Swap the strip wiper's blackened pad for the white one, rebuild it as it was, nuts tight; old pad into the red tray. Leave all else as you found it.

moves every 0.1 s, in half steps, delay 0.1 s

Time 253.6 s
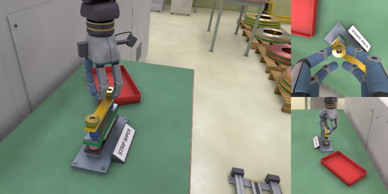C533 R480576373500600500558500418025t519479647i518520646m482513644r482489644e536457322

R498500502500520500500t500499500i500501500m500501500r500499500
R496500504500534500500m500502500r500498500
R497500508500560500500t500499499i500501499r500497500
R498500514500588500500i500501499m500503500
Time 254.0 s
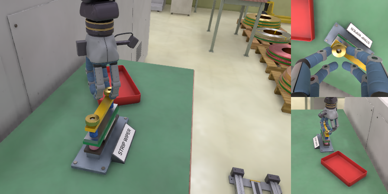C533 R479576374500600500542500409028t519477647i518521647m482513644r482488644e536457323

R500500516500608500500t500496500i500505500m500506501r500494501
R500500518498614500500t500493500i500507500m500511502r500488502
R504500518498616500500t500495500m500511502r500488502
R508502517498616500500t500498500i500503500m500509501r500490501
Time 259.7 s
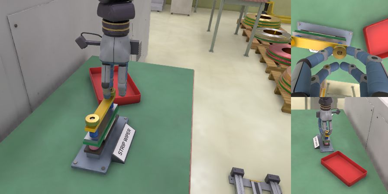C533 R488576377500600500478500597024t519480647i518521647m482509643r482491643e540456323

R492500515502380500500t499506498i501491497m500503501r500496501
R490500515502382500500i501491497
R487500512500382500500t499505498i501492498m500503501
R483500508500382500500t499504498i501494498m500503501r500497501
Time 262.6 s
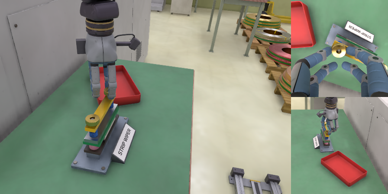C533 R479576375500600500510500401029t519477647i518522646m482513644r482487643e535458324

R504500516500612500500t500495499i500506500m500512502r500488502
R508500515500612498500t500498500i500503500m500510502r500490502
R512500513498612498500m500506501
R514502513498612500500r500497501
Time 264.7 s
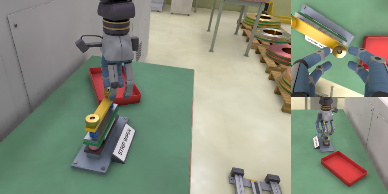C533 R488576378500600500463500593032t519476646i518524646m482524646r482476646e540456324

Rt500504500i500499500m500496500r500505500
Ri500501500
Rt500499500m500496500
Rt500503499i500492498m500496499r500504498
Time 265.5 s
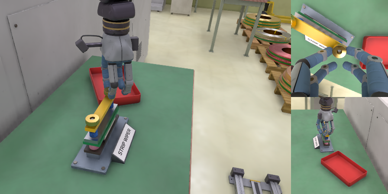C533 R487576378500600500462500593025t519480646i518521646m482510642r482491642e540456324

R496500504500470500500r500503500
R495500507500450500500
R493500509500426502500
R489500509500404502500
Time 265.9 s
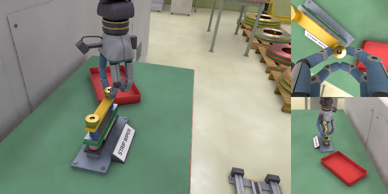C533 R487576379500600500440500580024t519480646i518520646m482508642r482494642e539456324

R487500510500390500500
R485498508502384500500
R485498506502382500500
R484498504502382502500
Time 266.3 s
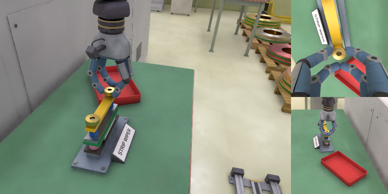C533 R484576379500600500401500516022t520480646i518519646m482508642r482494642e537458325

R484500500502384500500
R484500500502384502500
R483500496502384500500t498510497i501485495
R485498490502382502500
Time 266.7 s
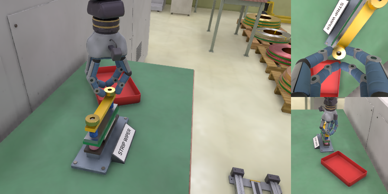C533 R481576379500600500414500448023t520480646i518519646m482508642r482494642e536458325

R490500485502382500500
R492500485500384502500i501485494r500501499
R496500482500384500500i501486495m500499500
R502500482500384500500t499510496i501487495m500500501r500499500
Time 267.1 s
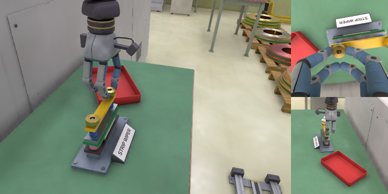C533 R479576376500600500488500401024t519479647i518519646m482508642r482494642e535458324

R500500484502394500500i501488495
R505500487502416500500t499508497i501490497m500502501r500498501
R503500492500444500500t499510497i501487496m500499500r500501500
R502498496500474500500t500512496i501484495m500497499r500503499
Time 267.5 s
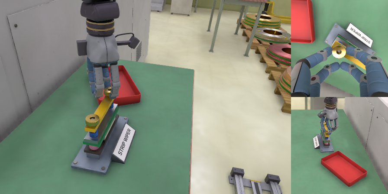C533 R480576373500600500552500415024t518479646i518519646m482509643r482493642e536457322

R500500500500492500500t500509497i501490496m500501500r500499500
Rt500510497i501488496m500501500r500499500
R500500500i501487496m500500499r500501500
R500498500500504500500t500505499i501493498m500499500r500501500
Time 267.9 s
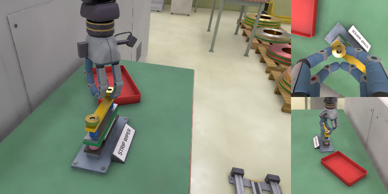C533 R480576373500600500558500419024t519479646i518520646m482509643r482492642e536457322

R500500500500508500500t500499500i500499500
R498500502500520500500i500501500m500500501r500499500
R496500504500534500500m500501500
R497500508500560500500t500500499i500501500m500502500r500498500
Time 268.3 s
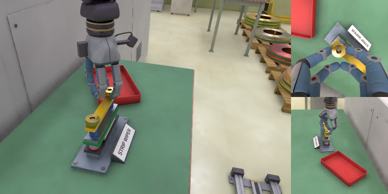C533 R479576373500600500552500415027t519477647i518520647m482508643r482493642e536457322

R498500514498588500500t500499500i500501500r500498500
R500500516498608500500t500495500i500505500m500506501r500494501
R500500518500614500500t500492500i500507500m500514502r500485503
R504500516500616500500t500494500m500515503r500484503
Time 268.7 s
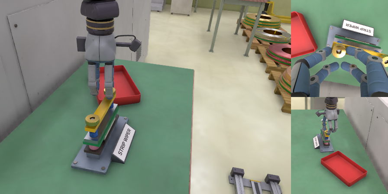C533 R479576376500600500489500401033t519475647i518524647m482512643r482489643e535458324

R508502517498616500500t500498500i500503500m500513502r500486503
R512500515498616500500t500502500
R514500513500616500500m500504501r500496501
R515500506500616500500
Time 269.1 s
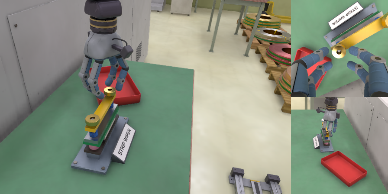C533 R480576379500600500427500432041t519471647i518528647m482526646r482474646e536458326

R517502504498616500500r500498500
R518500502498616500500r500499500
R518500500498616498500
R515500494498616498500
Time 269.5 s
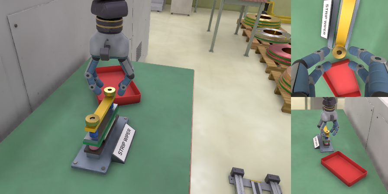C533 R484576380500600500401500516040t519472647i518528647m482528647r482472646e538457325

R515502490500616500500
R513500488500616500500
R511500487500616500500
R506500485498616500500
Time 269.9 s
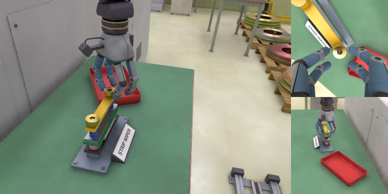C533 R487576378500600500444500583040t519472647i518528647m482528647r482472646e540456324

R504500481498614500500
R500500482498616500500
R498500482500616498500
R494500485500616498500
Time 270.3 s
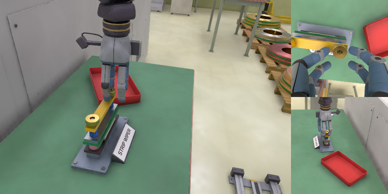C533 R488576375500600500522500598040t519472647i518528647m482528647r482472646e540455322

R490500485498616500500
R486500487498616502500
R485500490500616500500
R483500494500616498500
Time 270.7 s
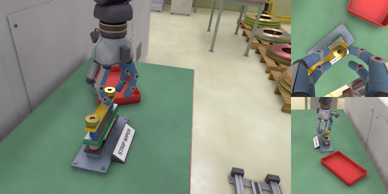C533 R485576372499600500586500552040t519472647i518528647m482528647r482472646e539455321

R484500498498616500500
R482500500498616500500
R484500502498616500500
R486500504500592500500
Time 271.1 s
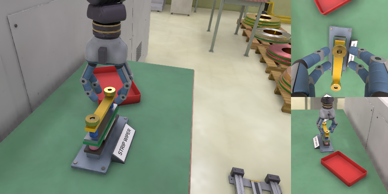C533 R482576371500600500596500473040t519472647i518528647m482528647r482472646e537456321

R495500505500548500500
hold
hold
R500500498500500500500
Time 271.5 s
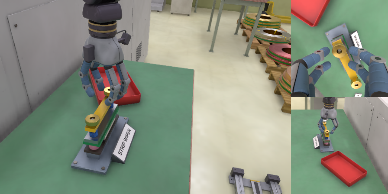C533 R481576372500600500583500445040t519472647i518528647m482528647r482472646e537456322

hold
R500500500
Rt500503500i500496500m500496500r500503500
Rt500505500i500495500m500495500r500507500
Ri500495500m500495500r500505500
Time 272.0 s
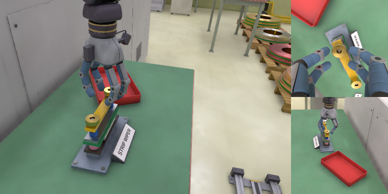C533 R481576372500600500583500445039t519473647i518527647m482527647r482473646e537456322

Rt500505500i500495500m500495500r500505500
Rt500505500i500495500m500495500r500505500
Rt500502500i500498500m500498500r500501500
Rt500504498i500493497m500494498r500505498
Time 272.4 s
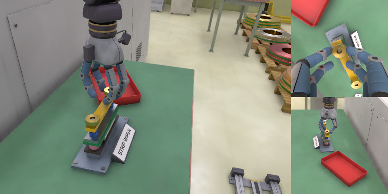C533 R481576372500600500583500445028t519478647i518522647m482521647r482479646e537456322

Rt500508497i500487495m500489496r500510496
Rt500511495i500483493m500485494r500515494
Rt500511496i500484494m500489496r500511496
R500500500500496500500t500512496i500483494m500493497r500508497
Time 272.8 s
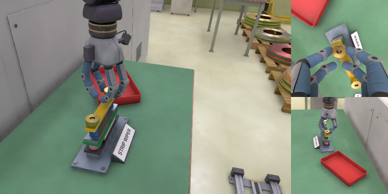C533 R481576372500600500583500445024t519479646i518520646m482509642r482491642e537456322

R502500498500486500500r500503500
R504498498500468500500m500498500
R508498497500450500500
R512500497502426500500
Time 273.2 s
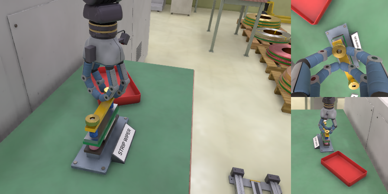C533 R481576372500600500591500458024t519480646i518520646m482507642r482493642e537456321

R514500498502402500500
R516498500502388500500
R517498504500382500500
R517498506500380500500
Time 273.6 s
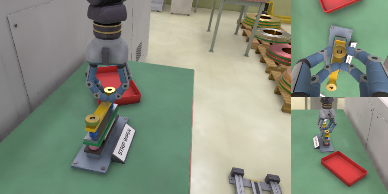C533 R484576371500600500599500514024t520480646i518520646m482507642r482493642e539455321

R513500511500380500500
R512500513502382502500
R508500517502382502500
R508500515500380500500
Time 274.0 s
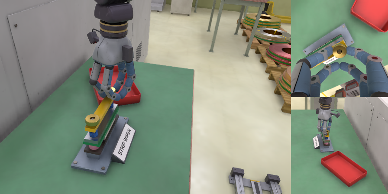C533 R487576374499600500548500588024t520481646i518520646m482507642r482493642e540455322

R502500518500380500500t499510497i501483494
R498500516502380500500
R498500516502380500500t498509497i501484495m500499499r500501499
R494500515502380500500i501485495
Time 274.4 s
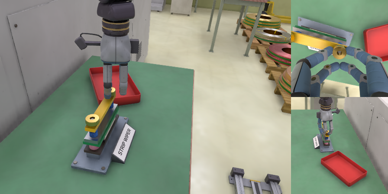C533 R487576377500600500468499595024t520480646i518520646m482507642r482493642e540456324

R491500513500380500500t499508497i501486496m500501500r500499500
R489500511500380500500i501487496
R485500508502382500500i501486496r500499501
R485500508502382500500i501486495
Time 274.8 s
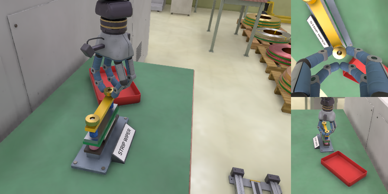C533 R485576379500600500408500540024t520480646i518520647m482508642r482492642e538457325

R482500502502380500500t499510497i501485495m500498500r500501500
R482500498502380500500i501485495r500502499
R481500496502380500500i501485495
R485500490500382500500t499509497i502486495m500500499r500501500
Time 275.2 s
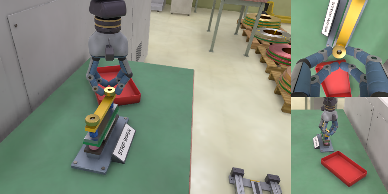C533 R482576380500600500408500460024t519480646i518520647m482507642r482492642e536458325

R485500490500382502500t499508497i502488495m500501500r500499500
R490500483500380500500i502489496m500503501r500498501
R490498485502380502500t499508498i502490497
R496500482502380500500t499510497i502488496m500499500r500501500
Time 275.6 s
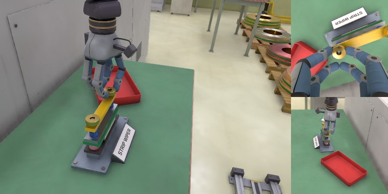C533 R479576377500600500468500405024t519479647i518519646m482508643r482491643e535458324

R502500482500382500500t499511496i502486495m500497499r500503499
R502500484500394500500i502486495
R503500488500416500500t499510497i502487496m500499500r500500499
R503500492500444502500t499509497i502488496m500501500r500499500
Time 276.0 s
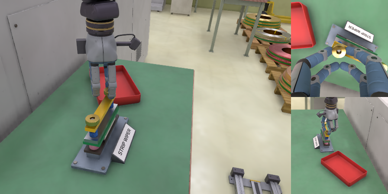C533 R480576374500600500542500409024t519479647i518520646m482507643r482493643e536457323

R499500494500472500500i502488496
Ri502489496m500502500
Ri502489496m500501500
Ri502488496
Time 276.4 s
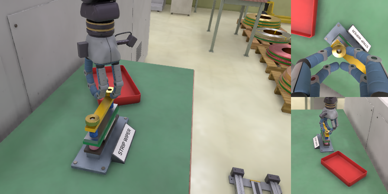C533 R480576373500600500558500419024t519479647i518520646m482508643r482492642e536457322

R500500500500504502500t500505498i501494498m500499500
R500500502500510500500t501500500i500499500
R498500502500520500500t500499500i500501500m500501500
R496500504500534500500r500499500
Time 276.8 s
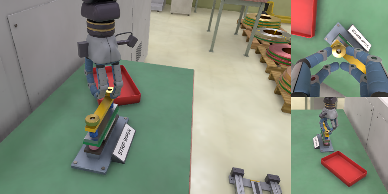C533 R480576373500600500554500416026t519478647i518520646m482508643r482492643e536457322

R497500508500558500500t500499500i500501500m500502500r500498500
R498500514500586500500t500499500i500501500m500502500r500497500
R498500516498606500500t500495500i500505500m500506501r500494501
R500500516498612500500t500493500i500507500m500514503r500486503
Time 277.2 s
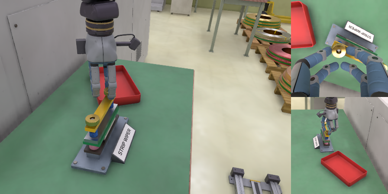C533 R479576375500600500520500402029t519477647i518522647m482510643r482490642e535457323

R504502516498614500500t500495500i500506500m500515503r500485503
R508500515500614500500t500499500i500503500m500512503r500488503
R512500515500614500500m500507502r500493502
R514500513498614498500m500504501r500496501
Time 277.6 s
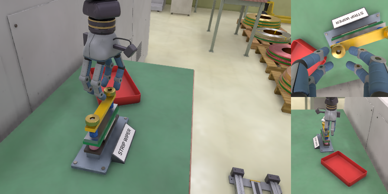C533 R480576379500600500436500423041t519471647i518528647m482525646r482475646e536458325

R515500508498614500500
R515500504498612500500
R518500502500612500500r500499500
R518502500500614498500
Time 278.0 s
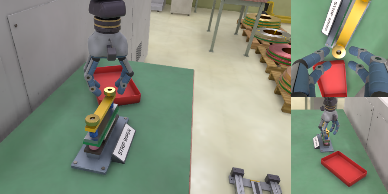C533 R483576380499600500400499492040t519472647i518528647m482528647r482473647e537458326

R518500496500614500500
R515500492498614500500
R513498490498614500500
R509500487498614500500
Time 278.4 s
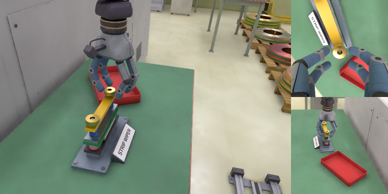C533 R486576379500600500425500566040t519472647i518528647m482528647r482472647e539456325

R507500487500590500500
R503502494500546500500
R502500500500514500500
hold
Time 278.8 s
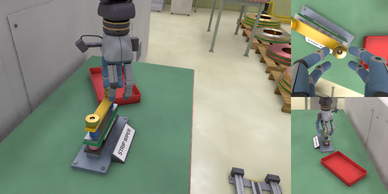C533 R487576377500600500465500594040t519472647i518528647m482528647r482472647e540456323

hold
Rt500504500i500496500m500496500r500504500
Rt500506500i500495500m500495500r500505500
Ri500495500m500495500r500505500
Rt500506500i500495500m500495500r500505500
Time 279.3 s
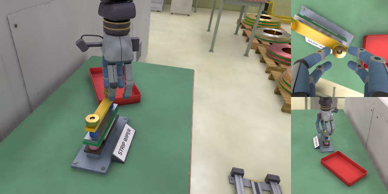C533 R488576377500600500466500594032t519476647i518525647m482524647r482475647e540456323

Rt500505500i500495500m500495500r500505500
Rt500501500i500499500m500499500r500501500
Rt499505498i500493498m500494498r500506498
Rt499509496i500487495m500489496r500511496
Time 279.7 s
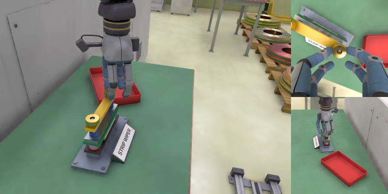C533 R488576377500600500466500594028t519479647i518522647m482520647r482480647e540456323

Rt500512495i500483493m500485494r500515494
Ri500484494r500511496
R500498500500494500500t500513495i500482494m500492497r500507497
R498498502500484500500t500513496m500497499r500503499
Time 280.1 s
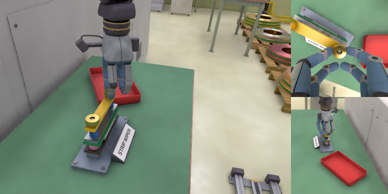C533 R488576377500600500466500594024t519480646i518521646m482507641r482493641e540456324

R498498504500468500500
R497498506500450500500t500512496
R493500509500426500500
R489500511500404500500t499510496i500485495m500500501r500500501
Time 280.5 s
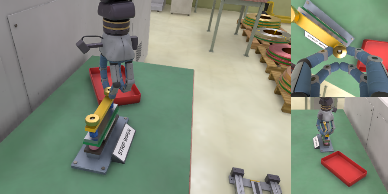C533 R487576378500600500442500582024t519481647i518521646m482506641r482493641e539456324

R487500510502388500500t499509497i500487496m500501501r500499501
R485498508502382500500i500488496m500502501r500498501
R483498506502382502500t499508498i500489497m500503501r500498501
R482500502500382502500t499507497i500490497m500504501r500497501
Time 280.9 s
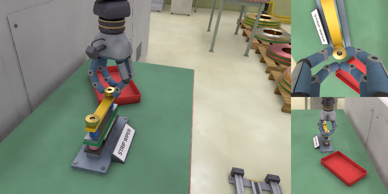C533 R484576380500600500404500528024t519481647i518520646m482507642r482492642e538457325

R482500500502382500500t499507498i500492498r500496502
R482500498502382500500t499506498i500493498m500503501
R485500492502382500500t499508497i500491497m500500501r500499500
R485500490500382502500t499510497i500489497m500498500r500503499
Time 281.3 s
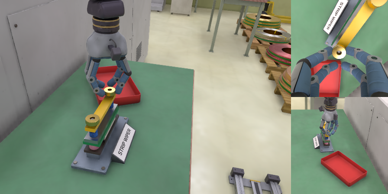C533 R481576379500600500419500441025t519479647i518520646m482511644r482488644e536458325

R490500485500382500500t499509497i500490497m500499500r500501499
R490500485500384502500t499508498i500492498
R496500482502384502500t499506498i500493498m500503501r500497501
R500500482502382502500t499506498i500495498m500504501r500495501
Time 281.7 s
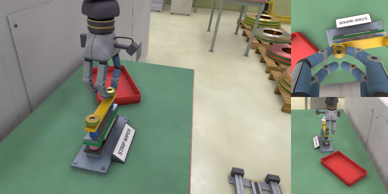C533 R479576376500600500488500401025t519479647i518520647m482510644r482489643e535458324

R502500482502394500500i500494498r500497501
R504500485500416500500i500496499m500503501r500497501
R503500492500444500500t500507498i500493498m500500499r500500501
Rt500509497i500490497m500497499r500503499
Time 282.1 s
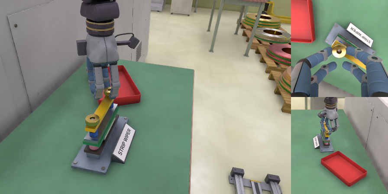C533 R479576374500600500548500412026t518479647i518521647m482514645r482486644e536457322

Rt500510496i500488496m500494498r500506498
R502500500500500500500t500507498i500493498m500499500r500501499
Rm500501501
Rm500503501r500497501
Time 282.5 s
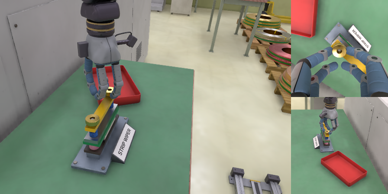C533 R480576373500600500558500419025t519480647i518520646m482511644r482488644e536457322

R500500500500504500500t500504499i500497499m500501500r500499500
R498500500500508500500t500501500i500499500m500498499r500502500
R498500502500520500500t500500499i500501500m500498499r500501499
R498500504500534500500t500499500m500500499
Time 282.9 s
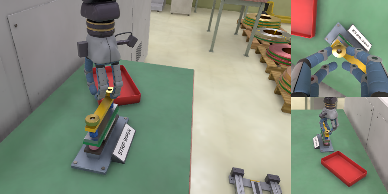C533 R479576373500600500552500415027t519478647i518521647m482511644r482488644e536457322

R497500508498560500500i500501500m500501500r500499500
R495500513498588500500t500499500i500501500m500502500r500498500
R498500516498608498500t500496499i500505500m500506501r500494501
R502500518500614498500t500493499i500507500m500513502r500488502
